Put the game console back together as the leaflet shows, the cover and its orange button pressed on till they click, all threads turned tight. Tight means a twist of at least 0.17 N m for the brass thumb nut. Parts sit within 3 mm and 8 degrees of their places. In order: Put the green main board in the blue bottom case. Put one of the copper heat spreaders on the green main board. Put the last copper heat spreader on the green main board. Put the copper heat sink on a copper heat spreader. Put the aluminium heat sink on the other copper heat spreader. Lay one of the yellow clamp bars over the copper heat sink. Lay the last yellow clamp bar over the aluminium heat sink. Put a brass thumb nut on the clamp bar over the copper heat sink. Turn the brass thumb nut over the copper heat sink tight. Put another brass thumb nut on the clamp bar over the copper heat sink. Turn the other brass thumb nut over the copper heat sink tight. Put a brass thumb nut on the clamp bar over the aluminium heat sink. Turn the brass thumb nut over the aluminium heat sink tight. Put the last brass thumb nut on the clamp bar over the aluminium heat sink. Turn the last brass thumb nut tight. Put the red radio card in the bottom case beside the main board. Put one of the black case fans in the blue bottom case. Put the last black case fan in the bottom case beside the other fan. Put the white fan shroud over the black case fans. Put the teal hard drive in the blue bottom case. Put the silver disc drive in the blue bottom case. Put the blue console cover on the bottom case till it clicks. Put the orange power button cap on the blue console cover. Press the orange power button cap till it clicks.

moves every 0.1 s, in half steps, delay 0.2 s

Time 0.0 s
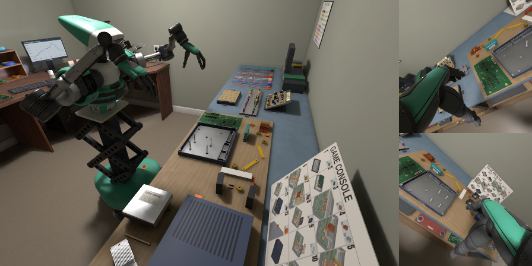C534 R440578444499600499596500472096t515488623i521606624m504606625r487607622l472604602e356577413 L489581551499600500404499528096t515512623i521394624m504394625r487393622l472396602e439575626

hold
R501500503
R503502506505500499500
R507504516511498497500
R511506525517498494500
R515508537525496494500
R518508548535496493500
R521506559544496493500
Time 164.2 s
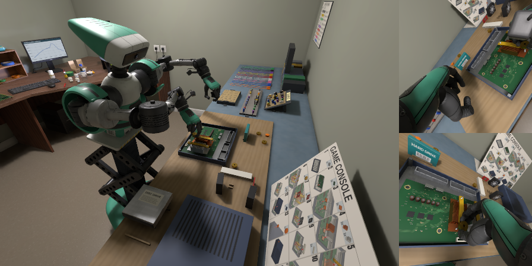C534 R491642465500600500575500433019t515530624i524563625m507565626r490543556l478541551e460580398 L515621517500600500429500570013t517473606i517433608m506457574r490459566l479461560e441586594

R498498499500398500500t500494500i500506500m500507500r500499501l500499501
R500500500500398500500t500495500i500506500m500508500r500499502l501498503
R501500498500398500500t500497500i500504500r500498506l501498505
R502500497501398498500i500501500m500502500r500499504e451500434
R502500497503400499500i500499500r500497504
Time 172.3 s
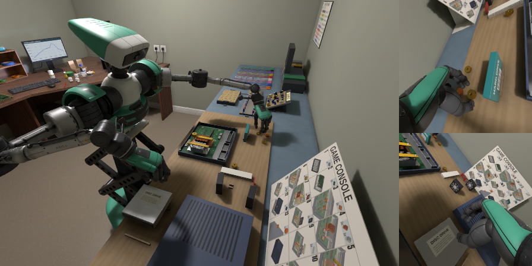C534 R461620366500600500600500509032t515523625i523571626m506570626r490540566l478539560e354588354 L581650483500600500465500594036t515479624i523428625m507427625r490460566l479461560e499595538

L499510502
L499510502
L500510500
L500510500
L500506500
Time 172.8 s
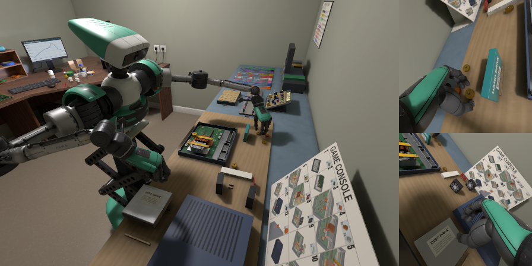C534 R461620366500600500600500509032t515523625i523571626m506570626r490540566l478539560e354588354 L581653483500600500465500594036t515479624i524428625m507427625r490460566l479461560e499596537

L500506500
L500506500
L500506500
L498504499
L498508499i500499500
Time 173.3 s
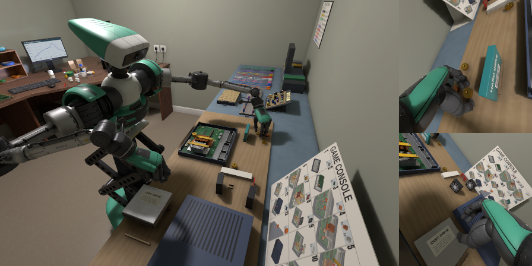C534 R461620366500600500600500509032t515523625i523571626m506570626r490540566l478539560e354588354 L581655483500600500465500594036t515478624i524428625m507427625r490460566l479461560e499597536

L500512500
L500500500
hold
hold
hold
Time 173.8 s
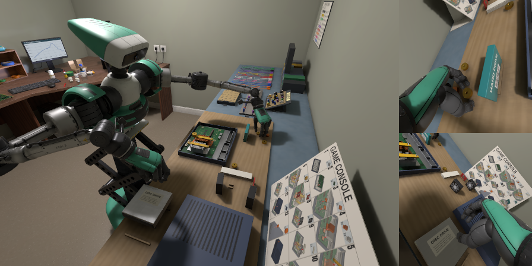C534 R461620366501600500600499509032t515523625i523571626m506570626r490540566l478539560e354588354 L581656483500600500465500594036t515479624i523428625m507427625r490460566l479461560e499597536

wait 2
L500498500
L502496501502500501500t500498500i500502500m500502500
L502496501502502501500t500496500i500505500m500505500
hold
Lt500497500i500505500m500505500
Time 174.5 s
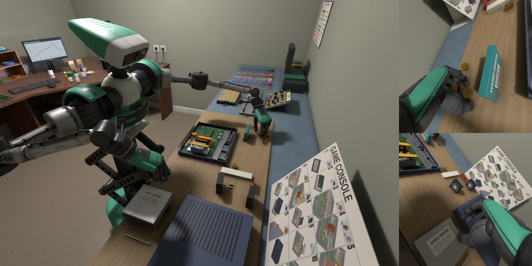C534 R461620366500600500600500509032t515523625i523571626m506570626r490540566l478539560e354588354 L581655483500600500465500594035t515478624i524428625m507428625r490460566l479461560e499597536

Lt500497500i500505500m500505500
L500498500500498500500t500497500i500505500m500505500
Lt500497500i500505500m500505500
Lt500497500i500505500m500505500
Lt500501500i500501500m499500500
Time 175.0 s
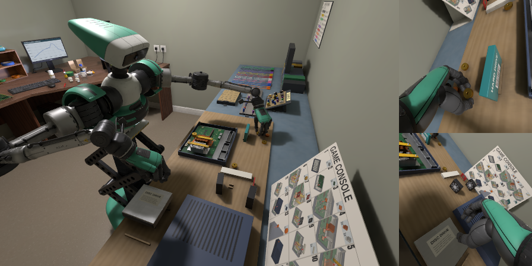C534 R461620366500600500600500509032t515523625i523571626m506570626r490540566l478539560e354588354 L582655483500600501466499594022t515473624i524436625m507436625r490460566l479461560e499597535

Lt500495499i500502499m499501499r500500499l500500499
L499496502t501490497i499504498m499503498r500500497l501500497
L500492500t501489497m500505498
L500484500t500493499m500504499r500500497l501499497
L498476499500498500500t500493499i499505499r500500497l501499497
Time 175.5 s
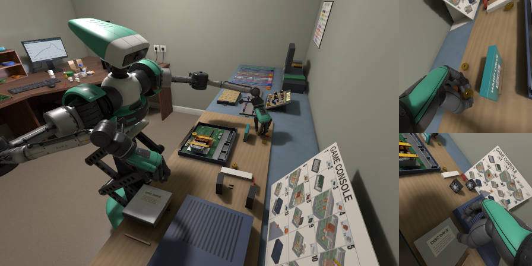C534 R461621366500600500600500509032t515523625i523571626m506570626r490540566l478539560e354588354 L582655483500600501465499594018t515471624i524439625m506438625r490460564l479461558e499597536

L498460499500488500500r500500497
L496448500500474500500t501492498m500504498r500500497l500500498
L486436496500460500500
L473430491498448499500t501490497m500505498r500499497l500500498
L456438484498442499500t501489497i499506498l500499498e479450564
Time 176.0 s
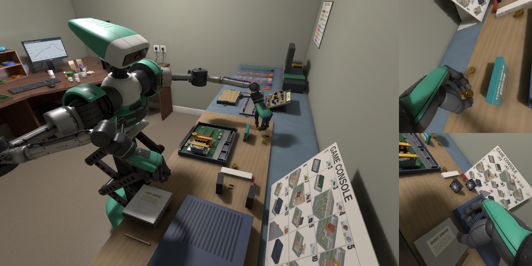C534 R461621366500600500600500509032t515523625i523571626m506570626r490540566l478539560e354588354 L581645483499600501453499589017t515471624i524439625m506439625r490460560l479460554e498593541

L443452478497438501500t501488497
L438470475497436501500t501489497r499499499l500499499
L436482474497436501500l500499499
L436492474499438502500
L438496475499436502500r500499499
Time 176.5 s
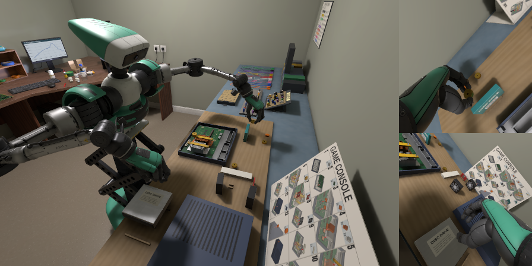C534 R461620366500600500600500509032t515523625i523571626m506570626r490540566l478539560e354588354 L568633478500600500415500552017t515471624i524439625m506439625r490459557l478459552e493583555

L438498475499436502500
L439498473499436502500e516482461
L437500472501436503500
L436500474501436503500
L434502475501436503500
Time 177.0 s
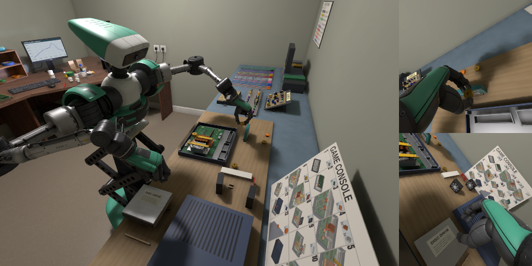C534 R461620366500600500600500509032t515523625i523571626m506570626r490540566l478539560e354588354 L552632472500600499400500498017t515471624i524439625m506439625r490458556l478458551e494579553

L433502472501436503500
L428502472501436503500e519494425
L423502469501436503500e513474419
L417502467501438503500e506460415
L414502465501442503500e499454416
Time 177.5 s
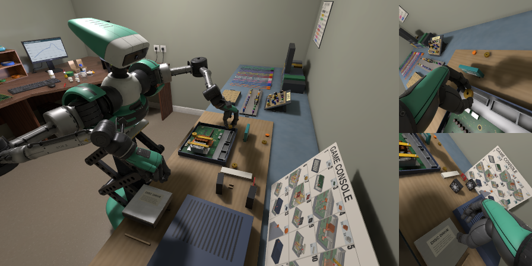C534 R461621366500600500600500509032t515523625i523571626m506570626r490540566l478539560e354588354 L537632466501600498414500449017t515471624i524439625m506439625r490458556l478458551e499578538

L417506467500460504500e493454433
L427512471500478504500e490460446
L445520479e490468457
L466524487e493478468
L482516494501500503500e494488483
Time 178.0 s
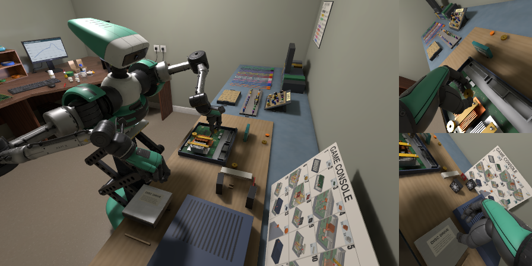C534 R461621366500600500600500509032t515523625i523571626m506570626r490540566l478539560e354588354 L515635458501600498443500418017t515471624i524439625m506439625r490458556l478458551e498567520

hold
hold
L500500500
hold
L502502501502500501500
L503504502502500504500e497494494
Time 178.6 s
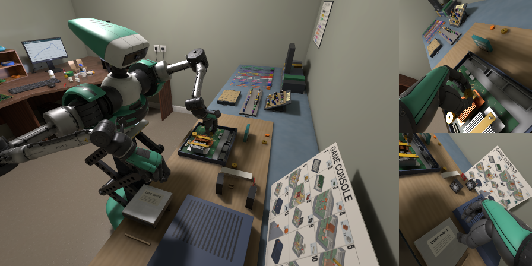C534 R461620366500600500600500509032t515523625i523571626m506570626r490540566l478539560e354588354 L512637457500600499443499418017t515471624i524439625m506439625r490458556l478458551e497564516

L502506501e495488492
L500504500e493484491
L498508499
L500508500
L500508500
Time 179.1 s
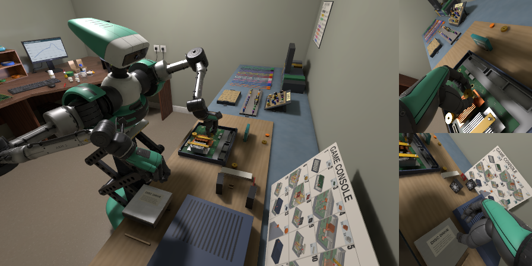C534 R461621366500600500600500509032t515523625i523571626m506570626r490540566l478539560e354588354 L512639457498600500443499418017t515471624i524439625m506439625r490458556l478458551e496562515

L500506500
L499506502
L499506502
L500506500
L500506500
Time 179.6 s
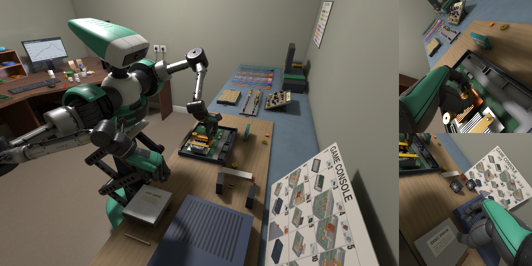C534 R461620366500600500600500509032t515523625i523571626m506570626r490540566l478539560e354588354 L512641457499600500443499418017t515471624i524439625m506439625r490458556l478458551e496562514

hold
L500498500
hold
hold
hold
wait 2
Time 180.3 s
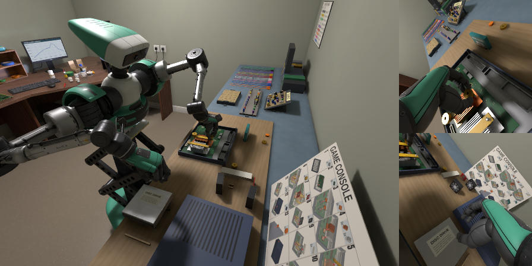C534 R461620366500600500600500509032t515523625i523571626m506570626r490540566l478539560e354588354 L512641457499600500443499418017t515471624i524439625m506439625r490458556l478458551e497563514

L499500502500544500500
L499500502498590499500
L499500502498610499500e492474577
L499500502500612500500
L499500502500612500500
L498500503500612500500e481506607
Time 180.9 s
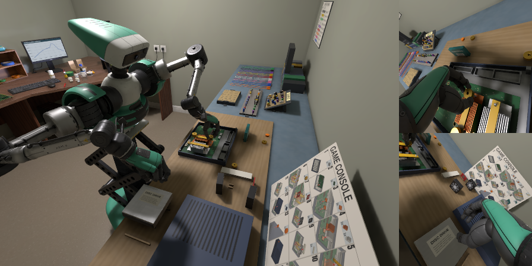C534 R461620366500600500600500509032t515523625i523571626m506570626r490540566l478539560e354588354 L512642457499600500406499465017t516471624i524439625m506439625r490458556l478458551e496560524

L498500503498612499500t499489497i499507498
L498500503498610499500e472520599
L498500503498600499500
L497500505499590502500
L500500504499582502500t498491498m500506498e484504530
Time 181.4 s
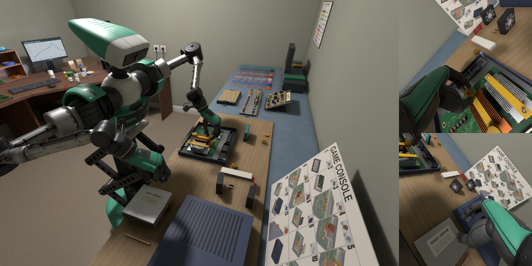C534 R461621366500600500600500509032t515523625i523571626m506570626r490540566l478539560e354588354 L512642457499600501420499560016t517470624i524438626m506439625r490458556l478458551e491561550

L500500504499574502500
L501500503499570502500e504540516
L502502504499570502500
L501502505499574502500
L501502505499580502500
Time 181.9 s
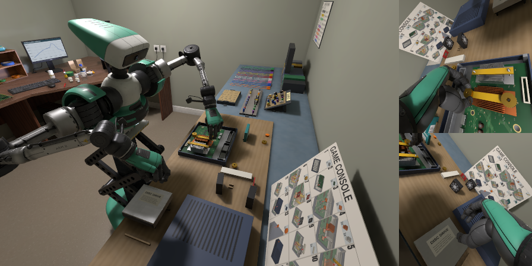C534 R461621366500600500600500509032t515523625i523571626m506570626r490540566l478539560e354589354 L512641457499600501478499598016t515469624i524438626m506438626r490458556l478458551e488566558

L502502504501588503500
L502502504501600503500
L502502504501608503500e535530425
L501502503501612503500t500493498i498509497m500508497
L501502503502612501500e528512401
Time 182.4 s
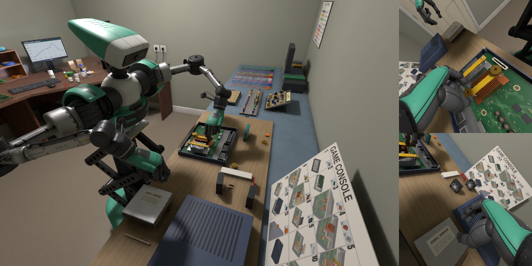C534 R461620366501600500600499509032t515523625i523571626m506570626r490540566l478539560e354589354 L512641457500600500546500589016t515468624i524437626m506437626r490458556l478458551e494578552

L501502503502612501500
L502500504502612501500e514498394
L503500502502612501500t502491498
L502500501503592499500t501495499i499504499m500504499
L502502501503552499500t500499500i500501500m500501500
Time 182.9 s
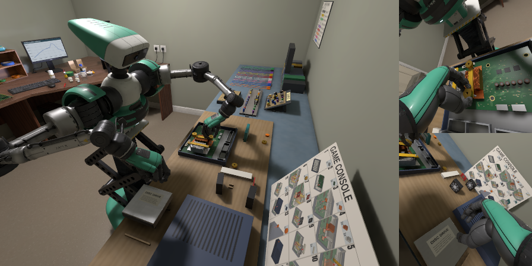C534 R461620366500600500600500509032t515523625i523571626m506570626r490540566l478539560e354588354 L512641457499600499600501498016t514469624i524438625m506438626r490458556l478458551e501581528

L502502501503498499500t500501500i500499500m500499500
L501502503502440501500t500501500i500498500m500498500e502496536
L501502503502400501500t500502500i500498500m500498500
L501500503500386500500t500503500i500498500m500497500
L499498502499384502500t500505500i500494500m500494499r500502502l500501501e486494603
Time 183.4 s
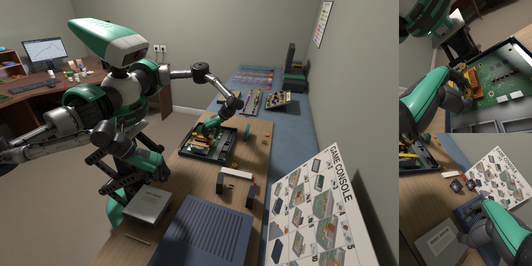C534 R461621366500600500600500509032t515523625i523571626m506570626r490540566l478539560e354588354 L512642457500600500600500493021t514471624i524436626m506435626r490458556l478458551e501581521

L497498501499384502500t501504500i500495500m500495499r500502506l501502505
L497496501499382502500t501502500l500501504
L497498501497382501500m501500500l500501503e463478594
L499496502497390501500m500501500r500500502l500500502
L498496499497404501500m500501500r500500502e470454547
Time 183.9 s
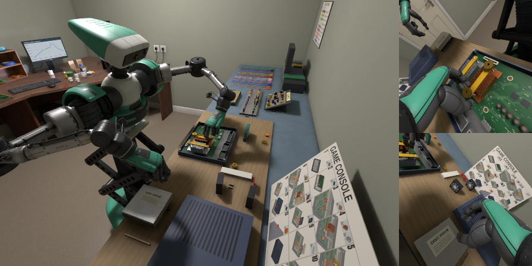C534 R461621366500600500600500509032t515523625i523571626m506570626r490540566l478539560e354588354 L512642457500600501557499582032t515476624i524430626m506429625r490460562l478460555e496580546

L497498498497416501500r500500502l501500502
L497498498497422501500r500500502
L497498501499426502500r500500502l500500502
L497498501500430500500r500500502e494478499
L498498499500430500500e503506499
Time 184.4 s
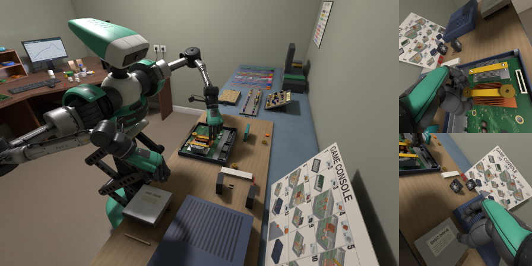C534 R461621366500600500600500509032t515523625i523571626m506570626r490540566l478539560e354588354 L512642457499600500480499598031t515476624i524430626m506430625r490460565l479460558e489569558

L499500497500422500500l501501501
L501498498500414500500
L499498497501404498500
L499498497501394498500e531482416
L499500497501388498500
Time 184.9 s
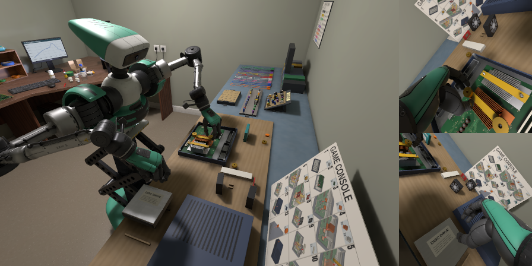C534 R461620366500600500600500509032t515523625i523571626m506570626r490540566l478539560e354588354 L512642457498600500421499562031t515476624i524430626m506430625r490460566l479461560e490567555

L501500498500386500500e526484390
L501502498502384501500
L501500498503384502500i500502500
L498500499503384502500t500494500i500507500m500506500e510520404
L498500499503386502500t500489500i500509500m500512500e498500408
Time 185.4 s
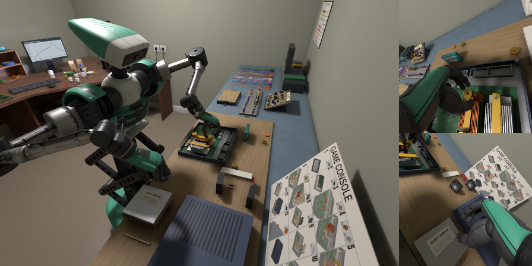C534 R461620366500600500600500509032t515523625i523571626m506570626r490540566l478539560e354588354 L512642457499600499406499466031t515476624i524430626m506430625r490460566l479461560e497564531

L497500498502414501500m500510500e491482429
L498500499502458501500t501501500i499505500
Lt502496498i499503499m500502498
Lt502491497i499505498m500505497r500500498l500499498
Lt502485496i499506498m500506497r500500497l501500497
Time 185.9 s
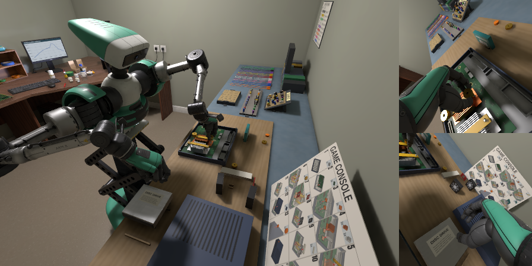C534 R461621366500600500600500509032t515523625i523571626m506570626r490540566l478539560e355589354 L512642456500600500450500414019t514472625i524438626m506437626r490460566l479461560e497564513

Lt501488497i499505498r500500497l501500497
L497498501t501491498i499504499m500505498r500500497l501500497
Lr500500497
L497498501t500491498r500500497l500500498
Lt500490497i499505498r500500497l500500498
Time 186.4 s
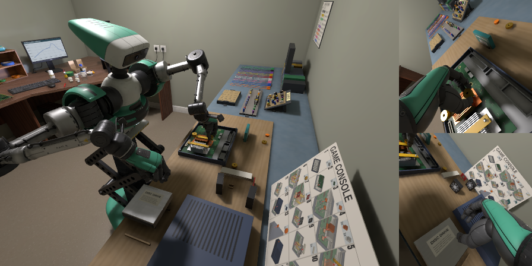C534 R461621366500600500600500509032t515523625i523571626m506570626r490540566l478539560e354588354 L512642456499600500449499414018t515470624i524438626m507437625r490460562l479461556e497564513

Lm499505498l500500498
Lt500489497m499506497r500499497l500499498
L497498501500510500500t500488497i499507498m499507497
L497498501500550500500l500499499
L497498501500590500500r499499499l500499499e496476554
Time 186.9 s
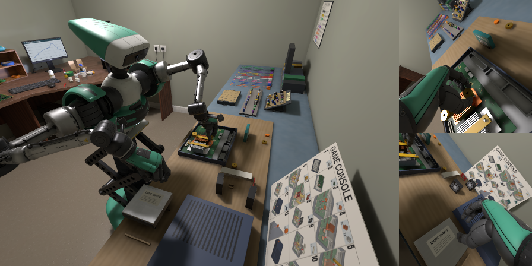C534 R461621366500600500600500509032t515523625i523571626m506570626r490540566l478539560e354588354 L512642456499600500449499414017t515470624i524438625m506437625r490460558l479460552e497564513

L496498502500610500500
L496496502500614500500e489476589
L498498503500616500500r500499499l500499499
L498498503498616499500e481502612
L498498503498616499500
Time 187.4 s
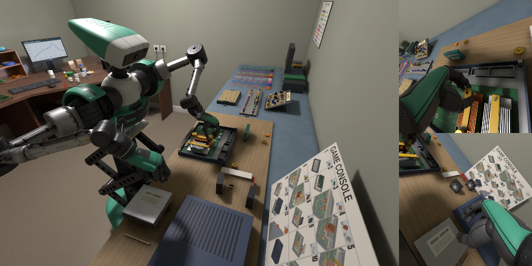C534 R461621366500600500600500509032t515523625i523571626m506570626r490540566l478539560e354588354 L512642456498600500402499480017t515470624i524438626m506438625r490459557l478459551e496560527

L498498503498614499500e471520604
L498498503498604499500
L498498503498594499500t498489497r500499500e475508557
L498498503500586500500
L499498502498578499500e493518524
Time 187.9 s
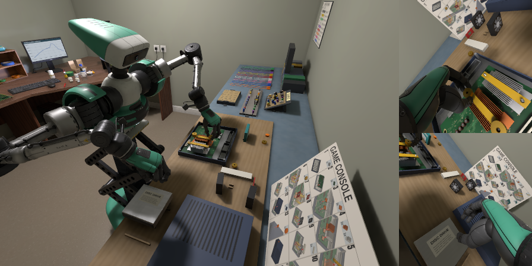C534 R461621366500600500600500509032t515523625i523571626m506570626r490540566l478539560e354588354 L512642457499600501429498570017t515469624i524438626m506437625r490458556l478458551e490563552

L501498503497572501500e502546524
L502498504497570501500
L502500504500574500500
L501498503500580500500
L501498503499588502500
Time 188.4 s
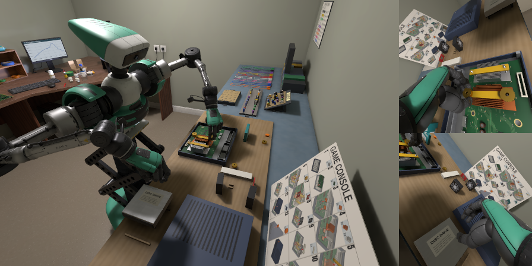C534 R461621366500600500600500509032t515523625i523571626m506570626r490540566l478539560e354588354 L512642457499600501488499599017t514469624i524438626m506437625r490457556l478458551e489569558

L502500501499600502500
L502500501497610501500e536526424
L502498501499616502500
L502498501500616500500
L500500500500614500500e523510395
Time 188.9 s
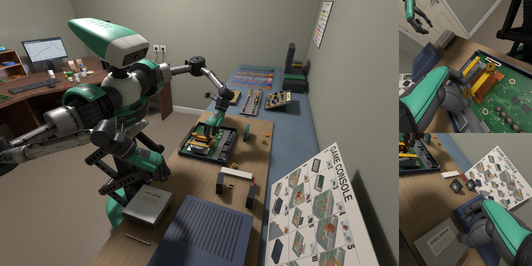C534 R461620366500600500600500509032t515523625i523571626m506570626r490540566l478539560e354588354 L512642457499600500561500580017t513469624i524438626m506437625r490457556l478458551e496579548

L500498500500614500500
L499498497501614498500e507496397
L499498497503594499500t501494498i499503499m500505498
L498498499503554499500t500499500i500501500m500501500
L498500499502498501500t499500500i500499500m500499500
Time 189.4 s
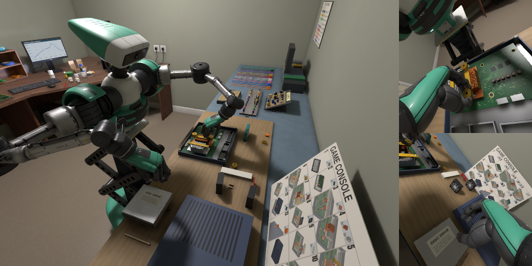C534 R461621366500600500600500509032t515523625i523571626m506570626r490540566l478539560e354588354 L512642457499600499598501480017t513470624i524439625m506437625r490457556l478458551e501582523

L499500502500440500500t499500500i500498500m500497500e502498540
L501500503500402500500t499501500i500498500m500497500
L501500503500388500500t500502500i500497500m500497500
L499500502500386500500t501505500i500493500m500495500r500502502l500501501e485496605
L499498502498384499500r500501504l501502505
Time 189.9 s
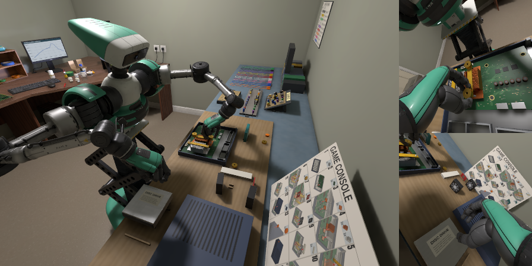C534 R461621366500600500600500509032t515523625i523571626m506570626r490540566l478539560e354588354 L512642457499600500600501504021t513472625i524437626m506435625r490457556l478458551e501581526

L499496502498384499500t502502500r500501503l500502504e468484604
L499498502498384499500r500501506l501502504e464476593
L499498502497392501500l501502503
L498498499497404501500r500501504l501501503e469454549
L498498499498414499500r500500502
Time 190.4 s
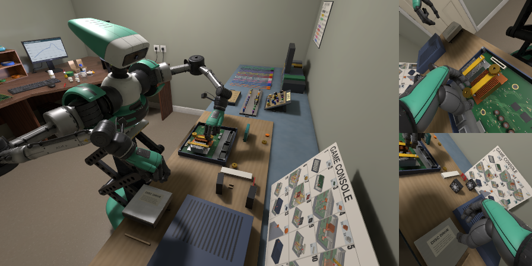C534 R461621366500600500600500509032t515523625i523571626m506570626r490540566l478539560e354588354 L512642457499600501539499592032t515476625i524430626m506430625r490460562l478461556e495578551

L498496499498422499500r500500502
L496498500498428499500l500499501
L497498501500430500500e494484503
L498500499500428500500l500499501e504510498
L498500499500420500500l500500501
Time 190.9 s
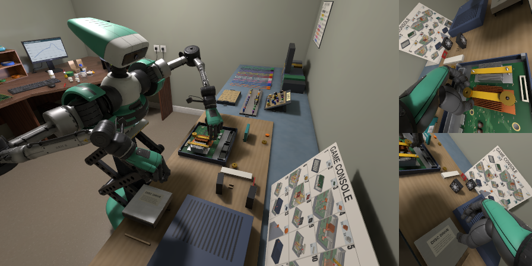C534 R461621366500600500600500509032t515523625i523571626m506570626r490540566l478539560e354588354 L512642457499600501468499595032t515476625i524430626m506430625r490460566l479461559e488567558

L501496498499414497500
L499496497501404498500
L499498497500394500500e531482416
L499500497500388500500
L501500498503386499500e528488386
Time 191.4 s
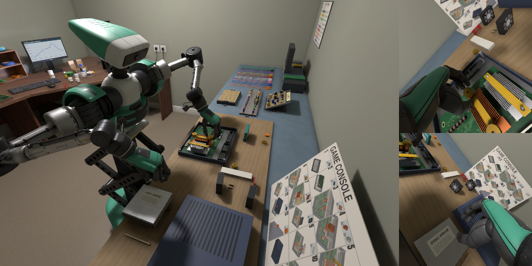C534 R461620366500600500600500509032t515523625i523571626m506570626r490540566l478539560e355589354 L511642457498600500411499545032t515476625i524430626m506430625r490460566l479461560e492567552

L499500497503386499500
L498500499502386501500t500498500i500502500m500501500e513504392
L498502499503386502500t500493500i500508500m500507500
L498500499503386502500t500489500i500512500m500512500e498498413
L497500501503418502500t500495499i499503499m500502499l500500499e492486435
